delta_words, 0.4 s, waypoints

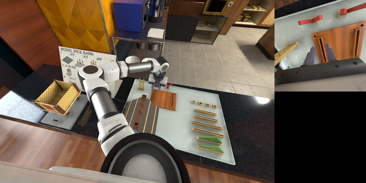R 131 593 479, -1 100 1, 97 1 -26, 34. Base. Head 8 52. Camera 653, 0 79 61, 100 0 0

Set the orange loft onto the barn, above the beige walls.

R right 4 down 33 near 1 tipaway 0 B500500500
